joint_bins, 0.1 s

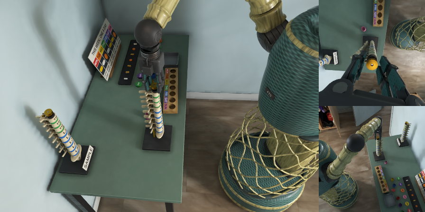R joints 153 18 31 106 -32 -63 164, 675 -103 392, 0 0 -100, -82 57 0, 38. Torso joints 568. Base. Camera 800 554 1063, -13 -63 -77, -96 28 -7

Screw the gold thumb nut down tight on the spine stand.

125 132 133 128 123 125 108 86 128 128 128 128
